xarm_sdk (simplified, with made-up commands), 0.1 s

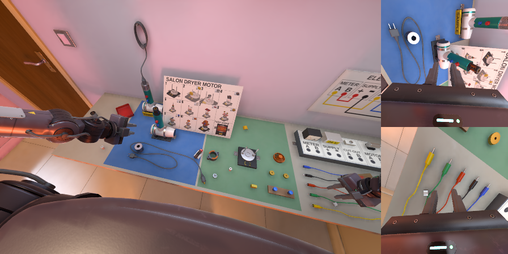R 397 -586 70, 9 10 -99, 82 56 13, 30. L 434 353 227, 61 -11 -79, 78 -14 62, 25. Base. Camera 126 14 756, 57 12 -81, 21 -98 0
right.set_servo_cartesian([396.6, -585.8, 70.3, 172.7, -2.0, 124.4])
right.set_gripper_position(232)
left.set_servo_cartesian([433.8, 353.0, 227.3, 142.0, 0.2, 79.9])
left.set_gripper_position(195)
base.move(0.0, 0.0, 0.0)

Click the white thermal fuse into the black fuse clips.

right.set_servo_cartesian([371.2, -615.2, 60.3, 178.4, -0.9, 118.8])
left.set_servo_cartesian([434.0, 352.9, 227.3, 142.0, 0.2, 79.9])
base.move(-0.1, 0.0, 0.0)
